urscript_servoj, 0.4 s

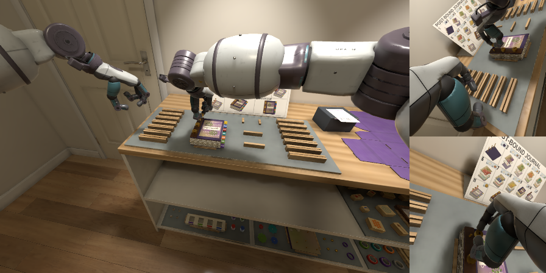R joints 138 10 -100 87 -117 89 -79, 836 131 78, 4 -1 -100, 92 -38 4, 5, tips 24 39 133, 27 73 136, 9 56 79. L joints 149 73 -104 102 106 -59 -13, 742 387 142, 0 0 -100, -76 64 0, 16, tips 24 -32 134, 26 -83 135, 9 -54 93. Torso joints 271. Base. Camera 266 16 413, 78 15 -61, 18 -98 0
servoj([2.4079, 0.1692, -1.7484, 1.5201, -2.0430, 1.5563, -1.3813]) # right
rq_move(245) # right
set_thumb([0.024, 0.039, 0.133]) # right
set_index([0.027, 0.073, 0.136]) # right
set_middle([0.009, 0.056, 0.079]) # right
servoj([2.5963, 1.2709, -1.8170, 1.7788, 1.8497, -1.0381, -0.2311]) # left
rq_move(221) # left
set_thumb([0.024, -0.032, 0.134]) # left
set_index([0.026, -0.083, 0.135]) # left
set_middle([0.009, -0.054, 0.093]) # left
set_torso([0.271])
set_base([0.000, 0.000, 0.0000])

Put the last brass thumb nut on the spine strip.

servoj([2.3989, 0.1490, -1.7516, 1.4890, -2.0475, 1.5477, -1.3879]) # right
rq_move(255) # right
set_thumb([0.025, 0.046, 0.130]) # right
set_index([0.028, 0.066, 0.133]) # right
servoj([2.5957, 1.2708, -1.8170, 1.7781, 1.8501, -1.0378, -0.2320]) # left
set_thumb([0.024, -0.033, 0.134]) # left
set_index([0.026, -0.083, 0.136]) # left
set_base([0.000, 0.000, 0.0002])
